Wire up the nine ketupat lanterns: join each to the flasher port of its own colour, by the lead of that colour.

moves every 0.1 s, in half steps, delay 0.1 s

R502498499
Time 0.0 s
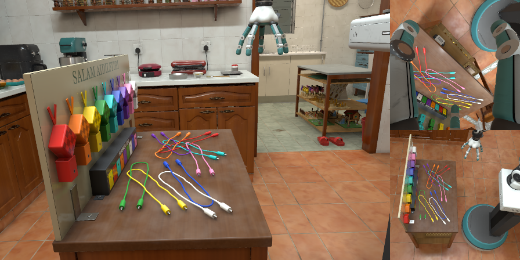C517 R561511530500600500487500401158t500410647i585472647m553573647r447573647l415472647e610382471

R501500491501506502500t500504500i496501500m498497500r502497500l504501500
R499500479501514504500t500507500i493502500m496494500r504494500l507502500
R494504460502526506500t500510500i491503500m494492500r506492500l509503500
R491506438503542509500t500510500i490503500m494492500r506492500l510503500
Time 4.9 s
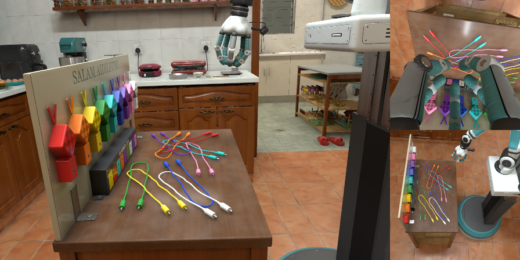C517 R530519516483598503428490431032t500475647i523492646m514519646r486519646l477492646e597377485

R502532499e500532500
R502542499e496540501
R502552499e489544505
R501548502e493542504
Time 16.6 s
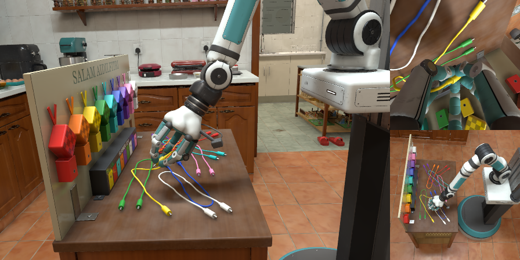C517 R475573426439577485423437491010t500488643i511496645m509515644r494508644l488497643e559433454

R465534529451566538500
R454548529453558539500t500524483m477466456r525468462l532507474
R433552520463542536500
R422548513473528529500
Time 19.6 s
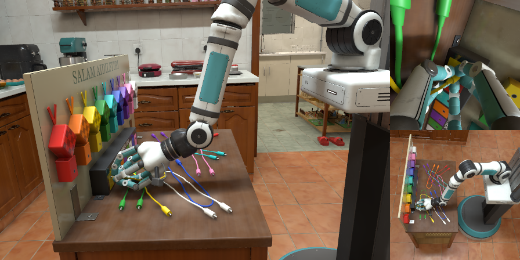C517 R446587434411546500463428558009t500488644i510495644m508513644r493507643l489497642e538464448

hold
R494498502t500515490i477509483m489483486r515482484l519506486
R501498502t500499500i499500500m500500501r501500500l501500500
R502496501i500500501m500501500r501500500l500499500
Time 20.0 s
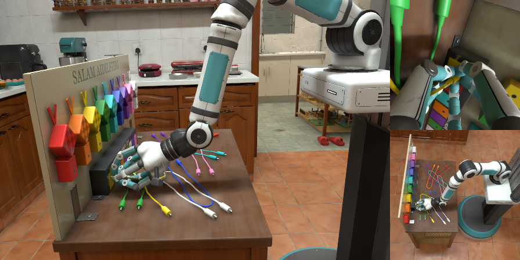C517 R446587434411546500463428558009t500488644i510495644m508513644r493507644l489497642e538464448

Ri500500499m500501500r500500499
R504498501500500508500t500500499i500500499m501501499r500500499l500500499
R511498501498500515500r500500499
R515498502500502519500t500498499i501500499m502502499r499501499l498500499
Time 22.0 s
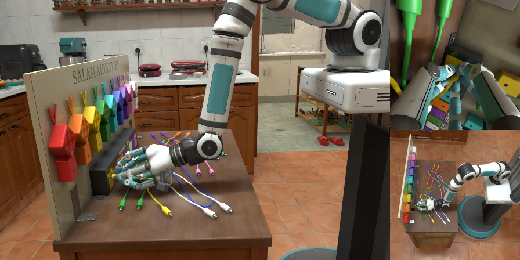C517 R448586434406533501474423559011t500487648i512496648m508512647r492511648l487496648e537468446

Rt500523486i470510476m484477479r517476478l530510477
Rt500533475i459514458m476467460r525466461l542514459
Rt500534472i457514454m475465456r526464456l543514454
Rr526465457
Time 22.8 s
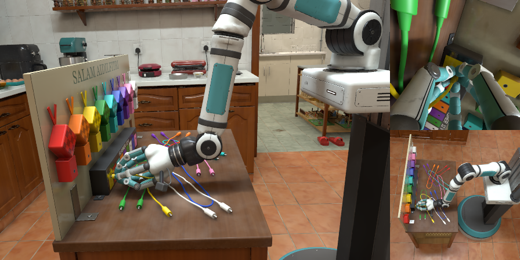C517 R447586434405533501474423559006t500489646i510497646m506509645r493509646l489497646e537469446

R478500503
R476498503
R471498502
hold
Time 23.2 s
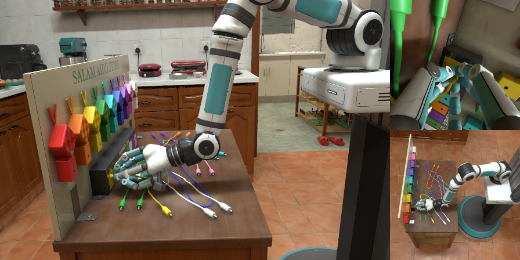C517 R446586434406533501474423558006t500489646i510496646m506509645r493509645l489496646e536469446

hold
R488498502t500526481i465512469m480472472r521472471l535512469
R502496501t500510495i486505492m492489492r508489492l514505492
R506496500t500499500i499500500m499500500r500499500l501500500
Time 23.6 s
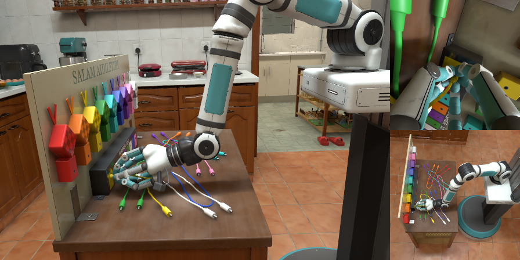C517 R446586434405533501474423558006t500489646i510496646m506509645r493509645l489496646e536469446

R509494501i500500499m500500499r499500500l500500499
Rt500500499i500500499m500500499r500500499l500500499
Rt500500499i500500499m500500499r500500499l500500499
Rt500498499i501499499m501502499r499501499l499500499
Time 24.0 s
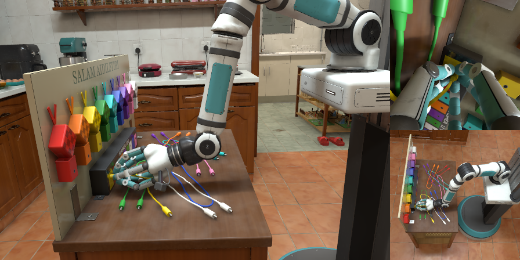C517 R447586434406533501474423559011t500486647i512495647m507511646r491510646l486495647e537468446

Rt500494499i507498499m504506500r496506500l494498499
Rt500489499i512497499m507509501r494510500l490497499
Rt500491500i510498500r495508501l490497499
Rt500495501l494498500
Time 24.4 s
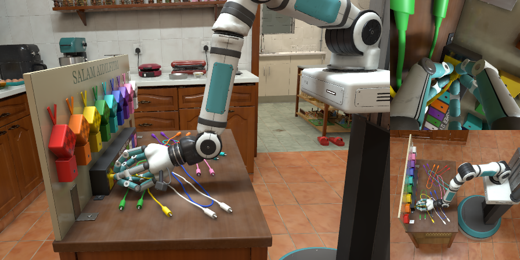C517 R447585434406533501474423559022t500480646i517494646m510515645r489515646l482494646e537468446

hold
Rl500500501
R507496502
R511494503499500498500
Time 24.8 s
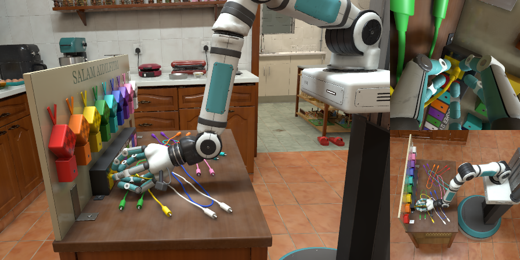C517 R447585434406533501474423559033t500475647i523493646m514520646r486519646l476492646e537468446

R520490502501498496500
R532484501503496495500
R552474499507494489500
R574462496511490480500
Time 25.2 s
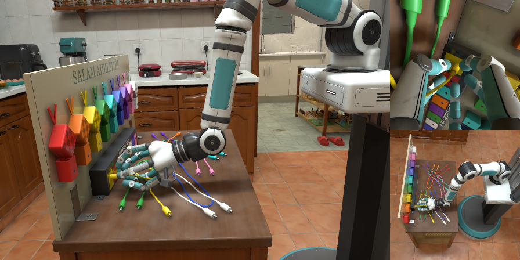C517 R451584434406535500471423558033t500475647i523493646m514520646r486519646l477492647e539464446

R569460492520480469500
R541466483530468460500
R514476477532458455500
R498482473534452454500
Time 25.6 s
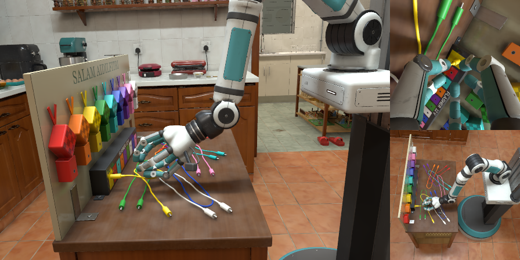C517 R464577431417555494448425540033t500475647i523493646m514520646r486519646l477492647e548447449

R491484471533448457500
R491484469531444459500
R491486471532442461500
R491486469531438463500
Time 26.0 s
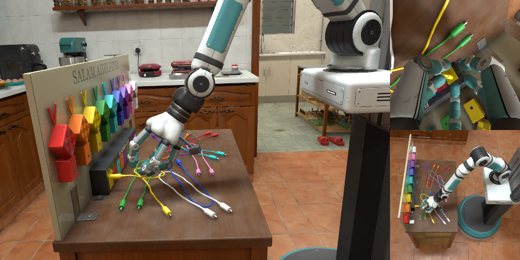C517 R464575424443581483419442497033t500475647i523493646m514520646r486519646l477492647e553439454

R488488466529436464500
R487488464525434465500
R486492467524438468500
R484500469520444471500
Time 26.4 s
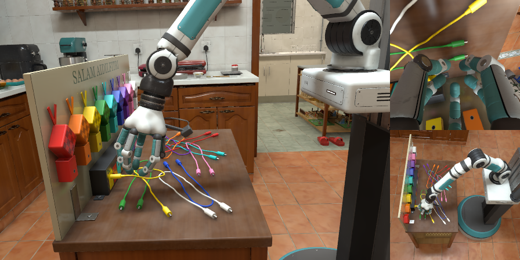C517 R462573417475595483421470447033t500475647i523493646m514520646r486519646l477492647e548444453

R487516477516456476500
R493532490509472483500
R499534498505486490500
R501524502
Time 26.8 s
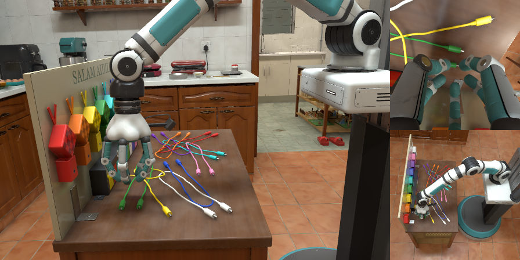C517 R459577412497600491440491421033t500475647i523493646m514520646r486519646l477492647e541458448

R502510499500500500500
R502502501
hold
hold
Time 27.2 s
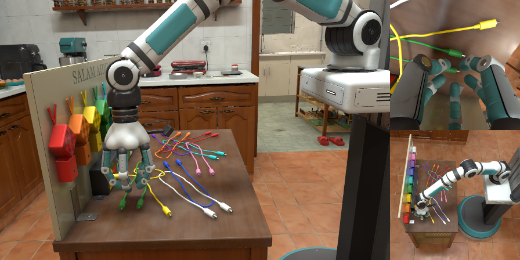C517 R459580412499600492441493419033t500475647i523493646m514520646r486519646l477492647e539461448

R502500501
R507506504496500499500
R514516506493498498500
R517526509491498499500
R519534509492500500500
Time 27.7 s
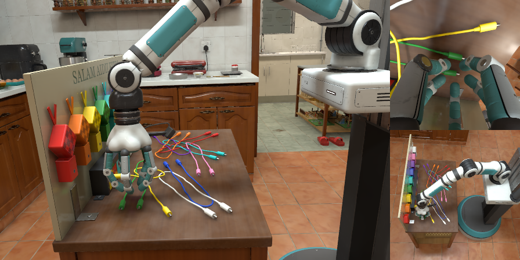C517 R460582412500599489441491419033t500475647i523493646m514520646r486519646l477492647e539461448

R514532506494500500500
R509526503496498499500
R505520503
R502516501502500501500
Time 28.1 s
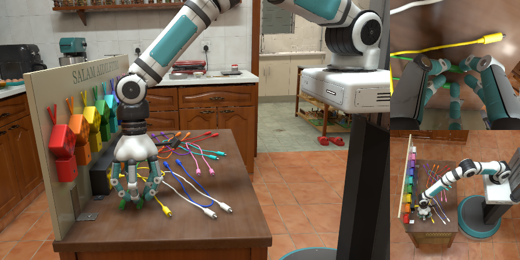C517 R463589413501599485442488419033t500475647i523493646m514520646r486519646l477492647e538463449

R502510499508500500500
R504504499513500500500
R502504499513500500500
R502504499513500500500m499499500
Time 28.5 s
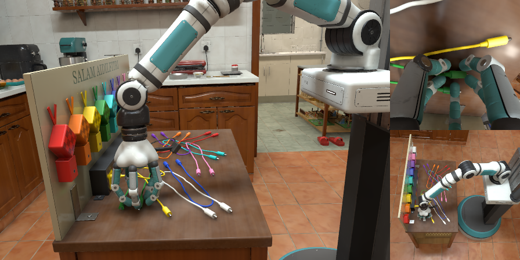C517 R463592412501599490442492419033t500475647i523493646m515521646r486519646l477492647e537465447

R502504501
Rm499498500
hold
hold
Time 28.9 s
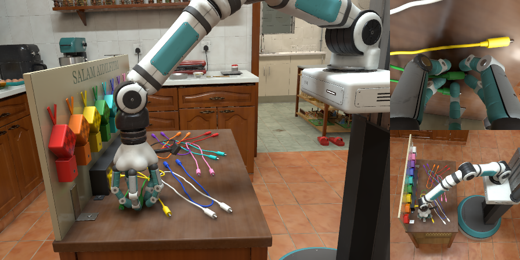C517 R463593412501600495442496419033t500476647i523493646m515520646r486519646l477492647e537467446

hold
hold
Rt500503500i498500500r502498500l503501500
Rt500505500i496501500r503496500l505502500
Rt500505500m500501500
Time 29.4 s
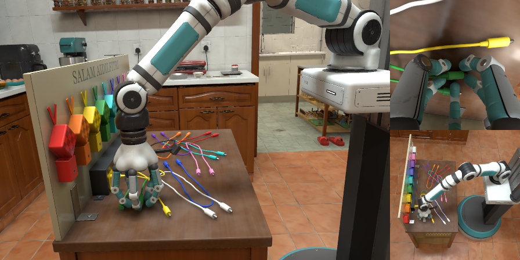C517 R463593412501600495442496418032t500476647i523493646m514519646r486519646l477493647e537467446

R502500499t500505500i496501500r503496500l505502500
R501498498t500505500i496501500r503496500l505502500
R501494498t500505500i496501500r503496500l505502500
R502490499t500500499i496502500r503496500l500500499
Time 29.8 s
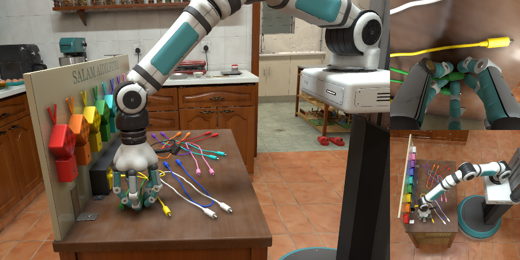C517 R463593412501600495442497418024t500482647i519494646m514520646r489515647l483495647e537467445

R502484501t500499499i496502500r503496500
R502482506i496502500r503496500
R502480508t500499500i495501500r503495500l500499500
R501482510t500501500i498500499m499498500r502498499l502500500
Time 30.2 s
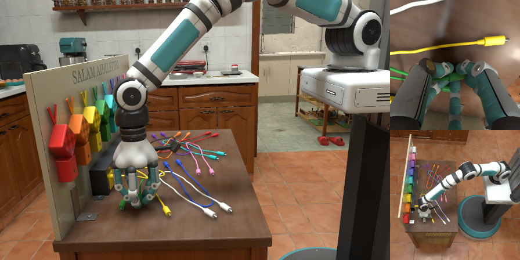C517 R463590412501600495442496418021t500482646i515495647m514520647r492511647l483495646e538465446

R502482514t500504498i494502496m496494497r504495495l506501497
R507484515t500508496i490504493m494491495r507491492l511503494
R510480514
R514478512l507502496
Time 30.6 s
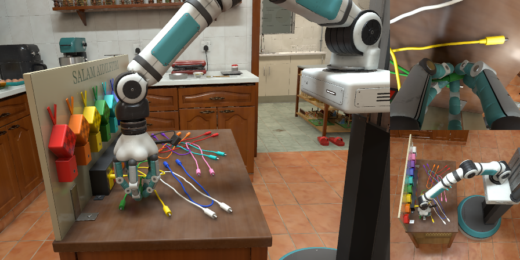C517 R464587414501600495442496418017t500484645i513495646m513518645r493509646l485496645e539462447

R516476512r507493495
R511484509
Ri491505495l506501497
R502498501
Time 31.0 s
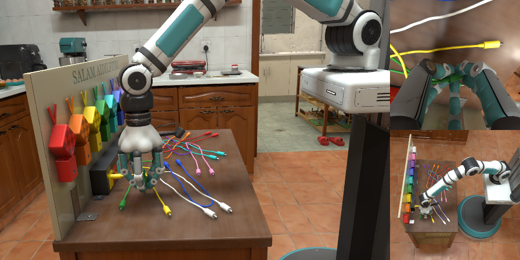C517 R466583416500600495442496418015t500485645i513495646m512517645r493508646l486496645e541457448

hold
hold
hold
R502496506t500512493i480509486m489485490r514484486l517505490
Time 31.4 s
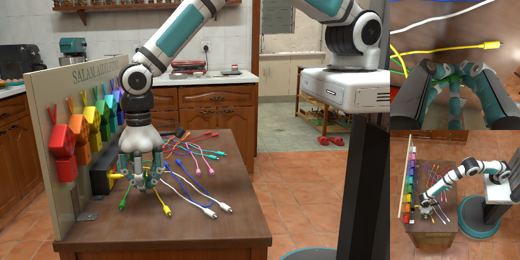C517 R466583416501600495442496418015t500485645i513495646m512517645r493509646l486496645e541457448

R501494510t500523484i467513471m481473477r522473471l530509476
R502492512t500529477i460515458m477468466r526467458l537511465
R501492510t500525480i461516458m481472471r525467458l532512467
R501492510t500523482m481471471l531512469
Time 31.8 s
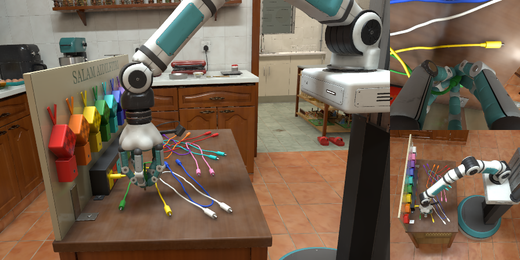C517 R466582418501600495442496419007t500490642i511494645m508513642r494507644l493497641e541457449

R502494512i463518461m481471470r523469462l529512471
R502494512
R503494510t500523481m482471472l530511469
R502494506i463518460
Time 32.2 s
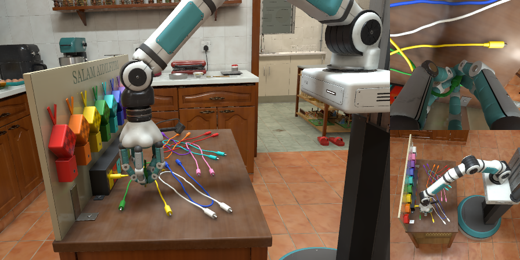C517 R466582420501600495442496419006t500491642i510493645m508513642r495507644l493497641e541456450

hold
Ri463518461r523468462
hold
R502494501r522468462
R503482503501502502500i463519460m483471472
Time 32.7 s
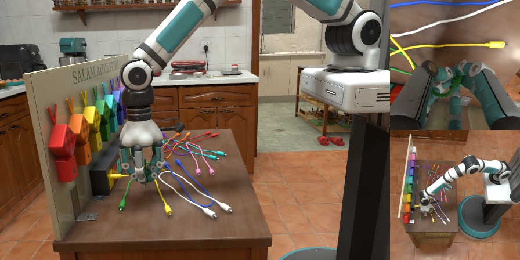C517 R466581420501600495442496418006t500491642i510493645m508513642r495507644l493497641e541455451

R503468503500504506500
R504448505496512516500
R505434511492520523500
R506422521487528531500
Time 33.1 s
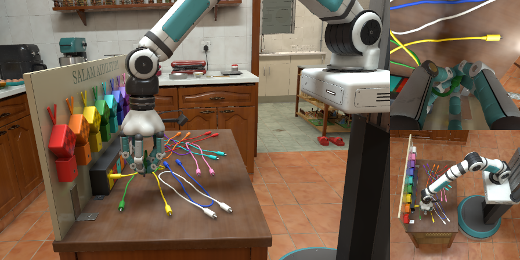C517 R466573421492599494437490423006t500491642i510494645m509513642r495507644l493497641e545449452

R506420534483538539500r521467462
R506424555477546542500
R506436574474550544500
R507452598469556543500m484471473
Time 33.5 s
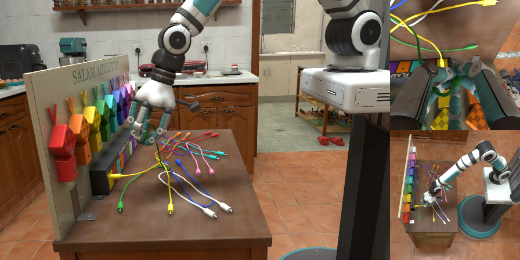C517 R466557430461591487425460447006t500491642i510494644m508513642r495507644l493497641e560431459

R506470617467560542500i463520460r521467463
R504486630464558540500
R504502637463556536500i463520459m484470473
R505520632460554535500i462515461m480471469r524468460l531510469
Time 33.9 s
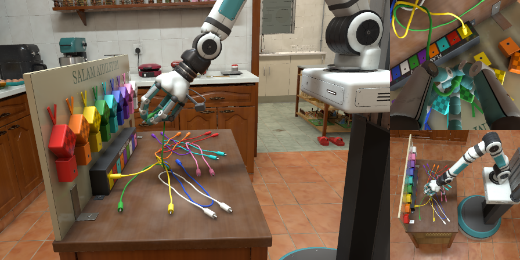C517 R466551455431571489429430494006t500491642i511494645m508513642r495507644l493497641e568424469

R503540627460552533500
R502568608461544529500
R499590586465536523500m480471469
R494602556470526519500
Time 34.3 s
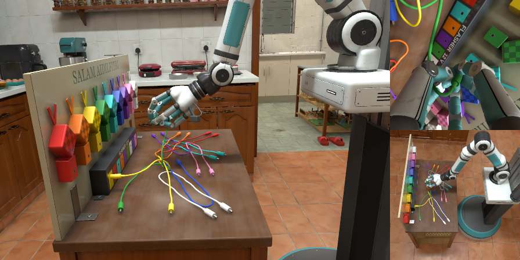C517 R466562480415552499451422539006t500491642i510493644m508513642r495507644l493497641e557431478

R483602534476518518500
R462588520482512518500
R441570512487508519500
R440544503493504517500
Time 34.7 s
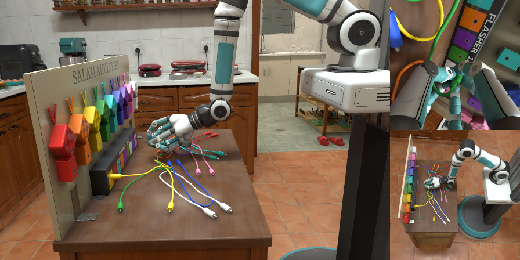C517 R459582487409541502468425557006t500491642i510493644m508513642r495507644l493497641e538454484

R450522501497500511500
R466508500500498506500
R482504501499500504500
R492500500
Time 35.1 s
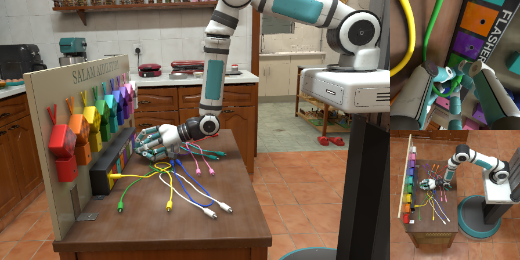C517 R450587487406534501474424559006t500491642i510493644m508513642r495507644l493497641e532467484

hold
hold
hold
hold
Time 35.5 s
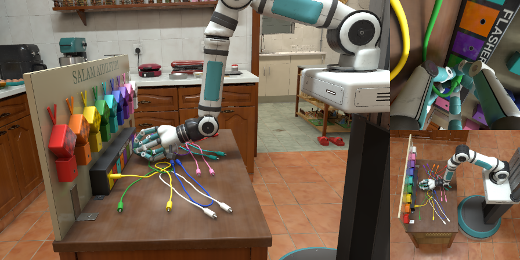C517 R449587487406533502474424560006t500491642i510493644m508513642r495507644l493497641e532468484

hold
hold
hold
R498498501
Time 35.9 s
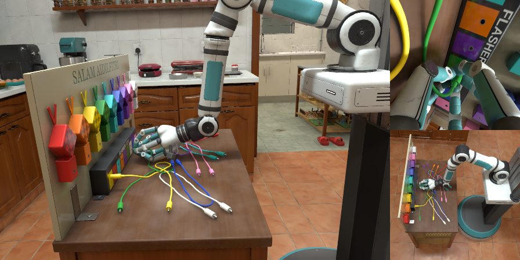C517 R449587487406533502474424560006t500491642i510493644m508513642r495507644l493497641e532468484

R494498500500498500500
R492498500
R492498502
R494498502
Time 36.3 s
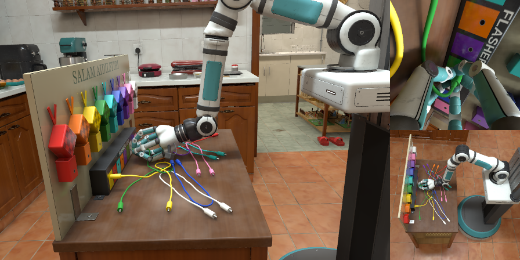C517 R447587487406533501474424559006t500491642i510493644m508513642r495507644l493497641e532468484

R494498502
R492498500
R492498500
R492498502
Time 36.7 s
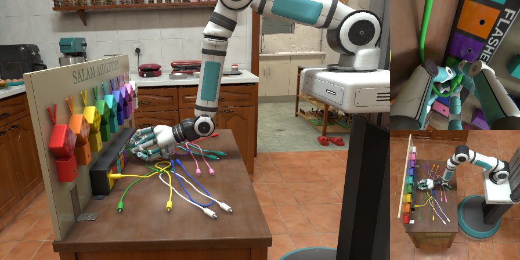C517 R446587487406533501474424559006t500491642i510493644m508513642r495507644l493497641e531468484

R490498501
R490498501
R492498502
hold
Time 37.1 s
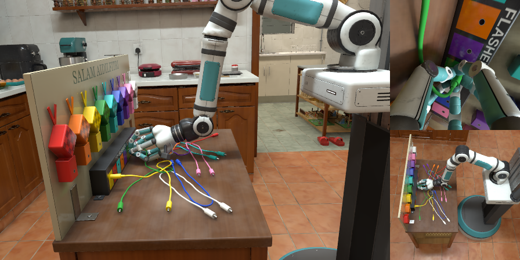C517 R445587487406533501474424559006t500491642i510493644m508513642r495507644l493497641e531469484

hold
R498498501t500522483i464515465m481473473r522470464l529510473
R502498501t500510493i478511482m488482487r513482482l516506488
Rt500495502i500503498m499497500r499501498l496499502
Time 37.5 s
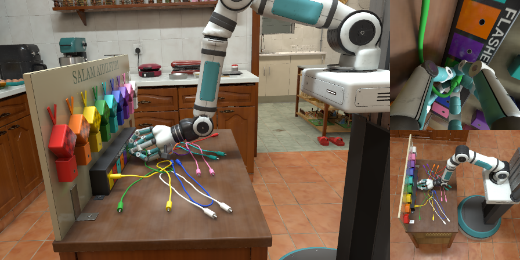C517 R445587487406533501474424559006t500491642i510493645m508513642r495507644l493497641e531469484

R502498501t500488504i510500502m504505504r493510502l487496505
R506496500t500489504i511500502m505505505r492512503l487496505
R512496498t500490504i511501502m506506505r494508503
R516496499t500493502i505500501m503502502
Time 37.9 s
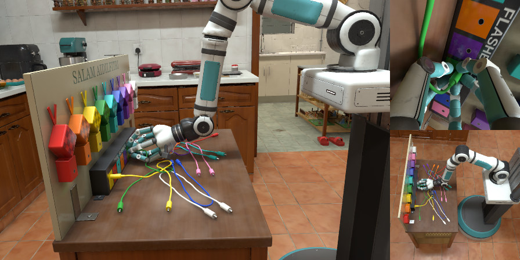C517 R445587487406533501474424559024t500481646i519493646m512517646r488516646l482494645e531468484

R516494499i501500500m500500499
R512496498i498500500m499499499
hold
Ri499500500
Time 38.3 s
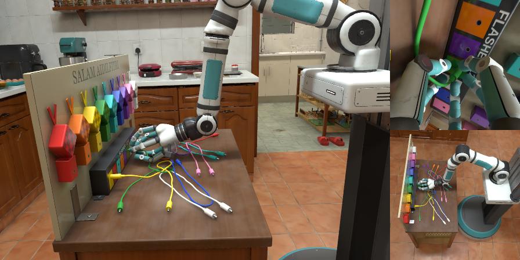C517 R448586487406533501474424559029t500476647i522493647m513518647r487518647l479493646e532467484

Rt500500501
hold
Rt500501500i499500500r501499500
Rt500504499i496501500m497497500r503496500l503501500
R501496502t500507499i495502500m497496500r504495500l504502500
